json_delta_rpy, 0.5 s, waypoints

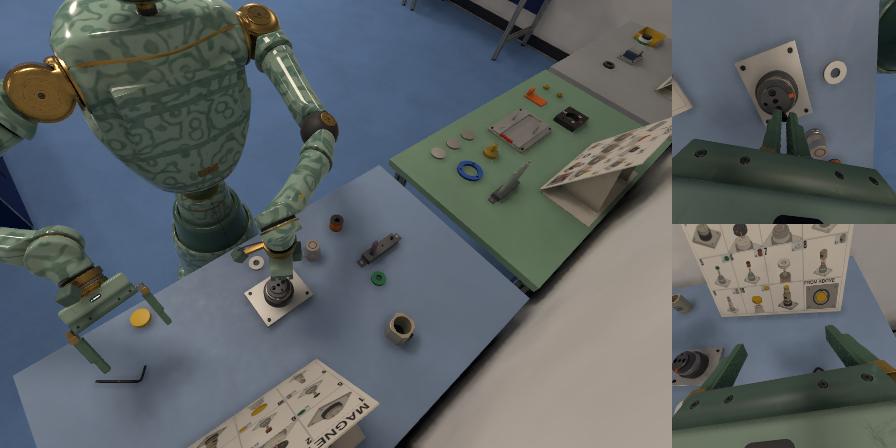R 516 -324 169, 81 12 -57, 15 -99 0, 110. L 528 -11 103, 0 1 -100, -86 51 0, 9. Base. Camera 846 -204 855, -38 42 -82, 63 77 10

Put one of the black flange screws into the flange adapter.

{"right": {"position": {"x": -0.3, "y": 1.0, "z": 0.5}, "rotation": {"roll": 0.0, "pitch": 0.0, "yaw": 0.1}}, "left": {"position": {"x": 6.4, "y": -5.8, "z": -1.4}, "rotation": {"roll": -0.3, "pitch": -0.5, "yaw": -0.8}, "grip": 0.00}, "base": {"forward": 0.0, "left": -0.1, "turn_left": 0.0}}
